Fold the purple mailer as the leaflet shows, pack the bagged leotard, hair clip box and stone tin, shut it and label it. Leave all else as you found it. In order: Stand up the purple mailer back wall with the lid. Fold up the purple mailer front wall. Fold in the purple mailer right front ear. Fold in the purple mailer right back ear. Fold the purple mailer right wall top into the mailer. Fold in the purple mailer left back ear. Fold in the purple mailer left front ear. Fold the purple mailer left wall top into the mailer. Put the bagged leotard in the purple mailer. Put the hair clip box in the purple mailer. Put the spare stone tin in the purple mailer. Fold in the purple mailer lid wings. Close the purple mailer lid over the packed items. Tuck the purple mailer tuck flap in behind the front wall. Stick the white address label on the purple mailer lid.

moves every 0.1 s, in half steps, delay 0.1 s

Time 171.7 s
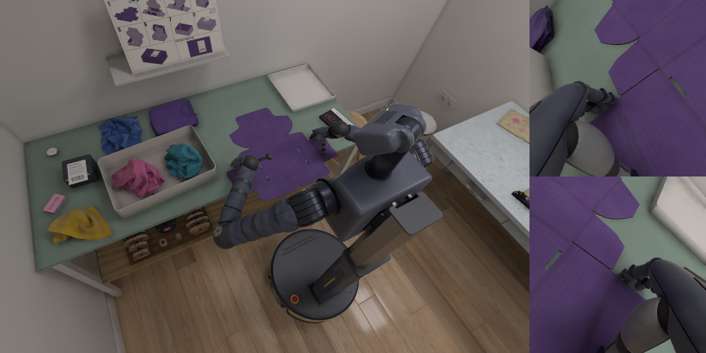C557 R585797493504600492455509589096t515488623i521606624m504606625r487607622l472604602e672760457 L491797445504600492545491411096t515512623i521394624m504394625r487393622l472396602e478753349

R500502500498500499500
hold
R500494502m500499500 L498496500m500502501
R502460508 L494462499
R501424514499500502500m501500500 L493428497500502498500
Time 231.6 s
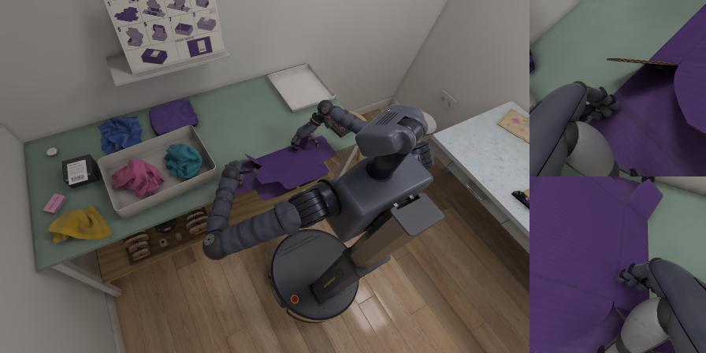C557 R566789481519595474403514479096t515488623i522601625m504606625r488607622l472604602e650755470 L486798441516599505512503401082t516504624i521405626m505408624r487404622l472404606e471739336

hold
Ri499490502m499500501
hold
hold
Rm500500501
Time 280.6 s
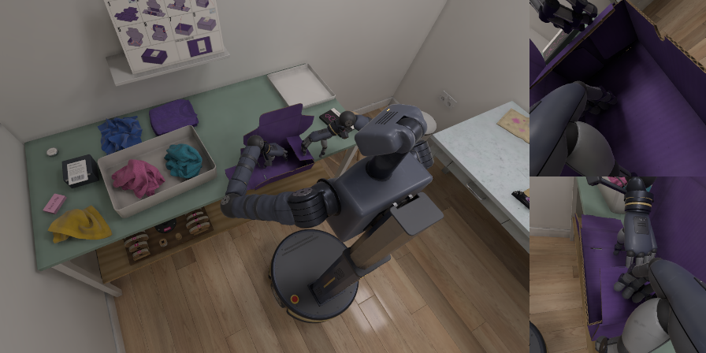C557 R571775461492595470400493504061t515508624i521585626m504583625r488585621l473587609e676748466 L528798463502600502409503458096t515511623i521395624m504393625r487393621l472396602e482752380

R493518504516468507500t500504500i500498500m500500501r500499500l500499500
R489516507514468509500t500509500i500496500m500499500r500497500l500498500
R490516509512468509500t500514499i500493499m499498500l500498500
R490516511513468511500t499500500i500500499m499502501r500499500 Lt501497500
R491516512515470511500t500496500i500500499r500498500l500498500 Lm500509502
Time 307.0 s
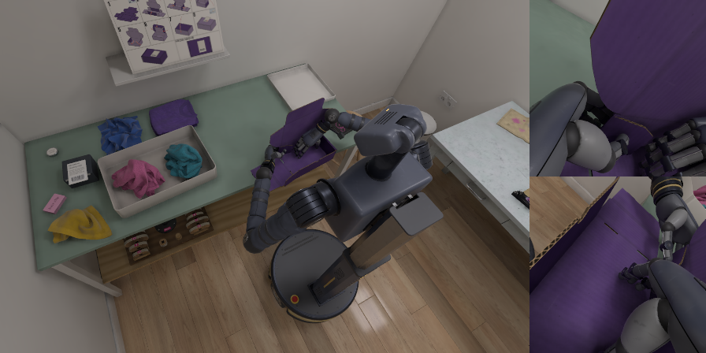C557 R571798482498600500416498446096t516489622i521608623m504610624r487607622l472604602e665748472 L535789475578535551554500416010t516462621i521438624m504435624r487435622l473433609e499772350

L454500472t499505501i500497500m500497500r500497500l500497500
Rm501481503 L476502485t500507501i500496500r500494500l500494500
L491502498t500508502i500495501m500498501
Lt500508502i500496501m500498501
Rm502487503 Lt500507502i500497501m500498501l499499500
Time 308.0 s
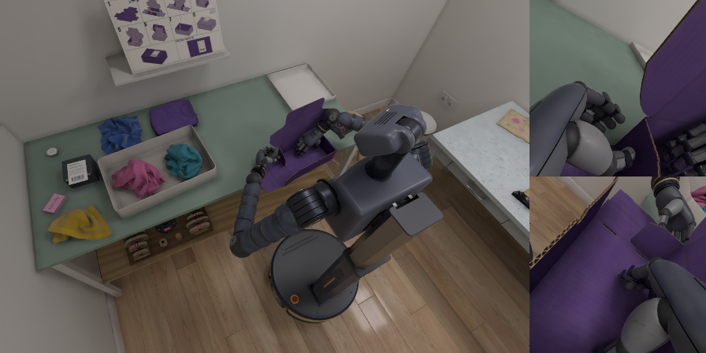C557 R571798482497600500416497446095t516491623i521605625m504599626r487607622l472604602e665748471 L527790470579535551554500416032t515477624i521429625m504429625r487429622l472427609e492767346

Rm502499503
Rm502500502 L499500502
Rm502501502
Rm502502502 L489502496t500503500i500497500m500497500r500497500l500497500
Rm501503501 L476502487
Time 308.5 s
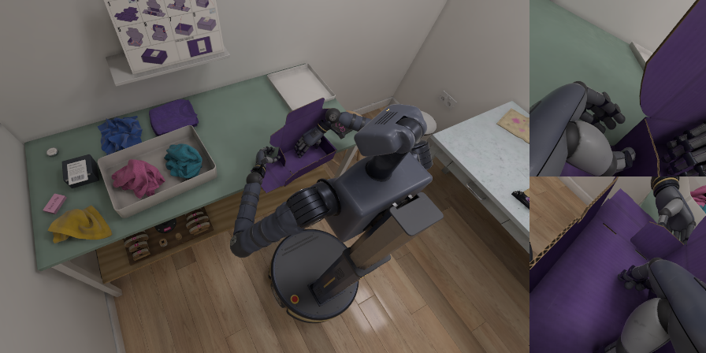C557 R572798483497600500416497446095t516493623i521605625m504601626r487607622l472604602e665748471 L526790469579535551554500416036t515479624i521428625m504428625r487427622l472425609e492766346

Rm501504501 L473502463t500504500i500496500m500496500r500496500l500496500
Rm501505501 L482502430m500498500r500498500l500498500
Rm501506501 L489504408t500503500i500497500m500497500r500497500l500497500e486464415
Rm501507501 L492502403e518480403
Rm501508500 L505502406t500503500i500497500m500497500r500497500l500497500
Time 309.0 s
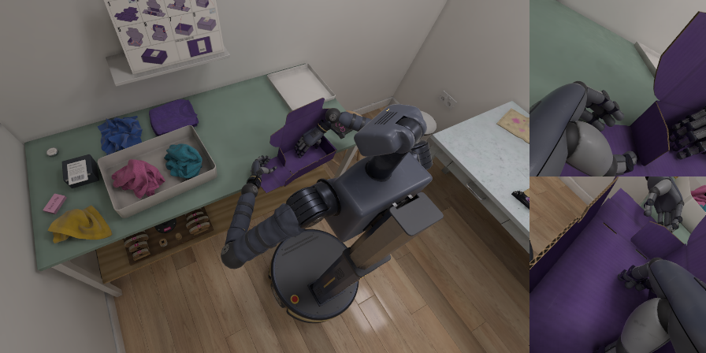C557 R572798483497600500416498446095t515493624i521605625m504602626r487607622l472604602e665748471 L522790450578536551555500416044t515482624i521424625m504424625r487423622l472421610e487757329

Rm501508500 L520500411
Rt500499500m501509500 L535502414t500503500i500497500m500497500r500497500l500497500
R505528495500498492500m501510500 L544502418
L549502421t500503500i500498500m500498500r500497500l500498500
Rm501511499 L548502425
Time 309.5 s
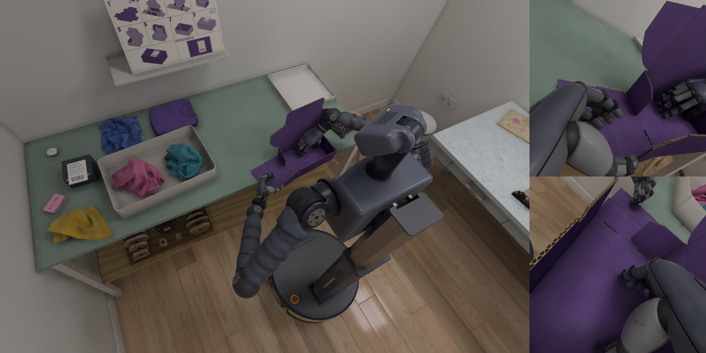C557 R572798483497600500416498446096t515494624i521605625m504605626r487607622l472604602e665748471 L532790426578536551555500416051t515486624i521420625m504420625r487419622l472417610e501753305

Rt501498499 L550502433i500499500m500499500r500499500
L554502440
R503526497t502499500 L553502465e542486468
Rt503501501m500503501 L546502505e481500508
Rt503501501m500501501 L542500537
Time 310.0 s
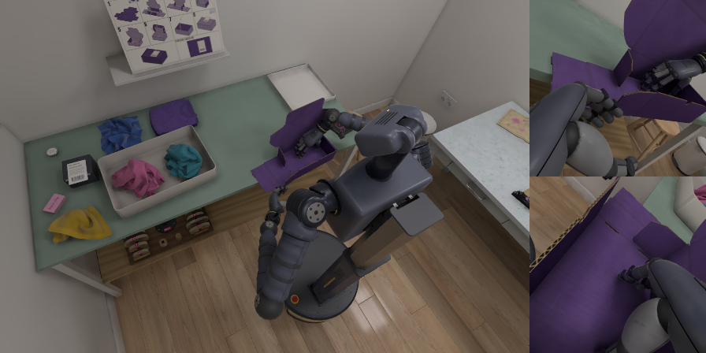C557 R572798482499600501416499446096t514492623i521605625m505612624r487607622l472604602e665748472 L546790414578535551555500416053t515487624i521419625m504419625r487418622l472417610e514750295

Rm500499501 L523500546
Rt504501500m500497501 L492500545
Rt504500500m500496501 L470502548
Rm499495502 L469502551
Rm499493502 L476502555
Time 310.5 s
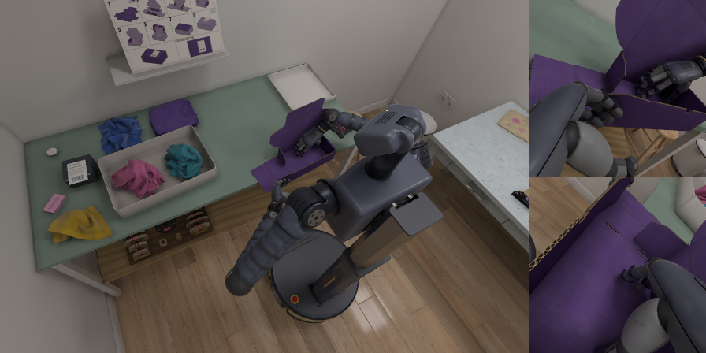C557 R572798482499600501416499445096t515491623i521604625m505612624r487607622l472604602e665748472 L544790427579535551554500416053t515487624i521419625m504420625r487418622l472417610e489749313

Rm499492502 L485502557
Ri500502499 L499500558m500498500
Rm499491503 L517500554
Rt504502501i500503499m499490503 L531500546t500499500i501500500m500501500r500502500l500501500
Rm499489503 L541502535i501500500
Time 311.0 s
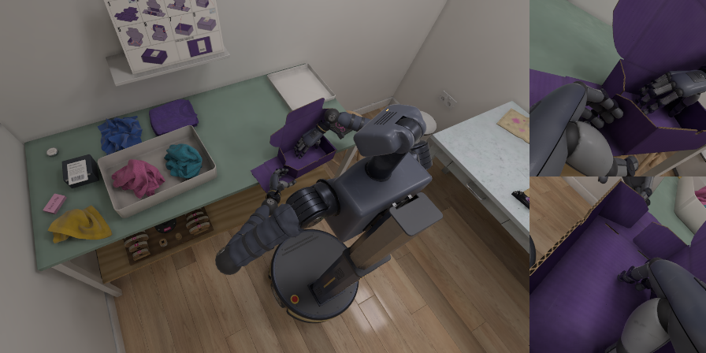C557 R571798482498600500416499445096t515490623i521604625m504611624r487607622l472604602e664748472 L546790440578535551555500416053t515487624i521420625m504419625r487419622l472417610e482752331

Ri500504498m499488503 L541502527m500500501r500504500l500504500
Rt504502500i500501499m499488503 L536500520t501491500i500505500m500501500
Rm499487503 L528500516t501483498i499509499m500504499r500504500l500504500
Rt505502500i500501499m499486503 L524500513t502473494i499515498m500508498
Ri500503499m499485503 L519500510t501482496i500511498r500504500l500504500
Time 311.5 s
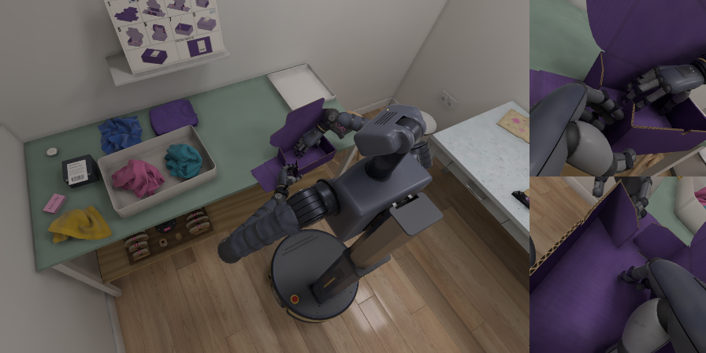C557 R571798482498600500417498445096t515490623i521603625m504611624r487607622l472604602e664748472 L555790445578535551554500416024t516467621i521430624m504425624r487424622l473422610e483757339

L514502505t500494499i500508499m500506500r500506500l500506500
Rm499484504 L512500505t501496499i500506499m500505500r500508500l500508500
Rm499483503 L512500505t501494499i500507499m500505500l500506500
Rm499482504 L510500506t501492498i500507499m500505499r500505500l500505500
Rm499482503 L509500504t501491498m500504500r500504500l500504500
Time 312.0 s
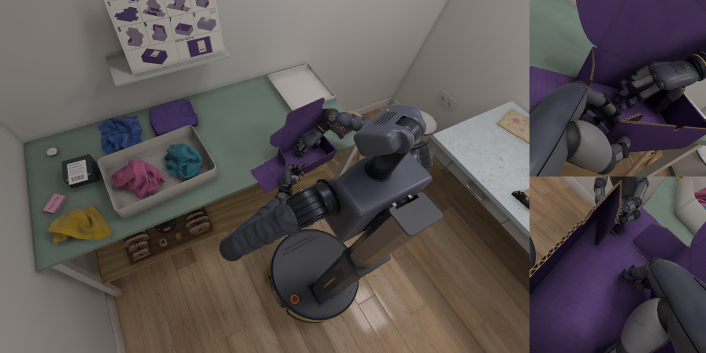C557 R571798482498600500417498445096t516489622i521605624m504610625r487607622l472604602e664749472 L558790446578535551554500416012t516462621i521437623m504432624r487433622l473431610e484758341

Rm500481503 L495502497t501496499i500502500m500501500r500501500l500501500
Rm500481503 L464502480t500502500i500498500m500498500r500498500l500498500
Rt503502501m500480503 L441502469l500498500
L444502470t500503500i500498500m500497500r500497500l500497500
Rm500479503 L453502476t500503501r500497500l500497500e499476453
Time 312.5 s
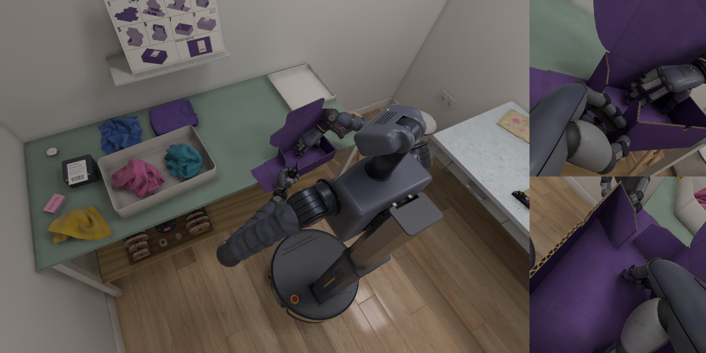C557 R571798482497600500417498445096t516488622i521605624m504609625r487607622l472604602e664749471 L549790440578535551554500416014t516463621i521436623m504432624r487432622l473431610e481753332

L460502481t499511502i500493501m500496501r500494500l500493500e504482456
Rt502503501 L463502484t499515503i500490501m500494501r500493500l500493500e509486459
Rm500479502 L462502486t499513502i500492501m500495501e513492460
L462502488t500510502i500493501m500495501r500495500l500496500e519496459
Rt502504501m500478502 L462502488t500506501
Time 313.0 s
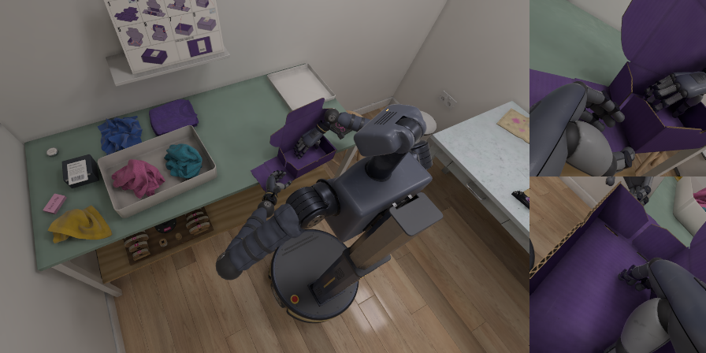C557 R571798482497600500417497445096t516488623i521605624m504608625r487607622l472604602e664749471 L538790434579535551554500416039t515479624i521425625m504425625r487424622l473422610e484749321

L470500493t500504500
Rt501503500 L485502497t500502500
hold
Rt501503501
Rt501503501m500484503
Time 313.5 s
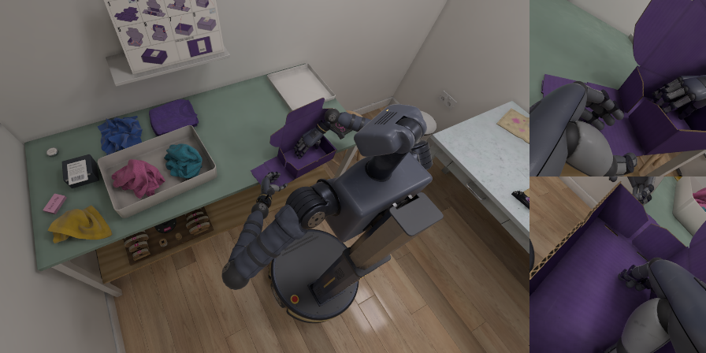C557 R571798482497600500416497445096t516489623i521605624m504601625r487607622l472604602e665749471 L534790433579535551554500416045t515483624i521423625m504423625r487422622l473421610e489750316

Rm500486503
Rm500488503
hold
Rm500489503
Rm500490502
Rt500503500m500491502
Rm500492502
hold
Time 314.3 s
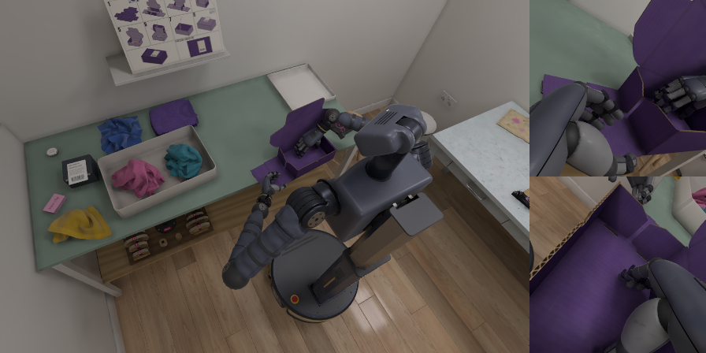C557 R572798482497600500416497445096t516491622i521605624m504603626r487607622l472604602e665748471 L534790433579535551554500416045t515483624i521423625m504423625r487422622l473421610e489750316

Rt500502501m500493502
hold
Rm501494502
Rm500495502
Rm500496502
Rm500496502
Rm500497502
hold
Rm500498502
Rt499501500m500499502
hold
Rm500499501
